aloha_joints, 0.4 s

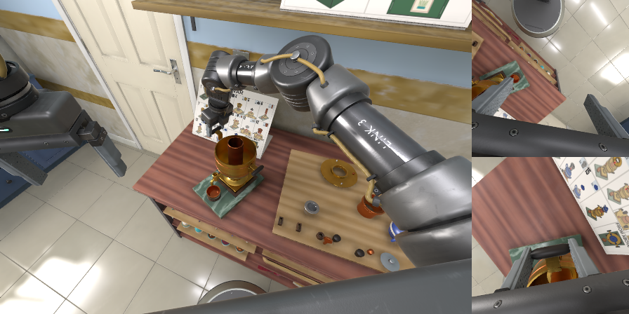R joints 99 -9 -127 48 -51 25 -59, 694 -5 1038, 20 14 -97, 60 -80 0, 54. L joints 143 36 -95 138 -72 48 -162, 325 208 1302, 0 0 -100, 0 100 0, 110. Torso joints 845. Camera 127 -10 1537, 64 -9 -77, -13 -99 0
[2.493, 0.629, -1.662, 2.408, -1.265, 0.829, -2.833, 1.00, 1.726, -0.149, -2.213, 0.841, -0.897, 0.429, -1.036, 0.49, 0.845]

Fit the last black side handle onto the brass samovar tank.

[2.493, 0.629, -1.661, 2.409, -1.264, 0.829, -2.832, 1.00, 1.708, -0.150, -2.216, 0.837, -0.887, 0.415, -1.035, 0.39, 0.845]
